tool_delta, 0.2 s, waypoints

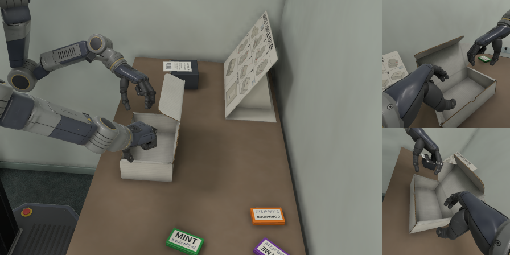R -116 762 852, 8 97 24, 59 -24 77, 62, tips 15 9 124, 23 85 125, 6 86 125, -10 41 65, -22 39 59. L -140 743 1040, 17 86 -48, -90 33 27, 58, tips 15 -10 124, 23 -83 125, 6 -83 125, -10 -40 66, -21 -39 59. Base. Camera 895, 3 62 78, 100 -4 0

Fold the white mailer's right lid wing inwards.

R481489490497510515499t500501500i500500500m500500500r500500499l500500499 L501503505496493517501t500500500m500500500r500500500l500500499 B501500500
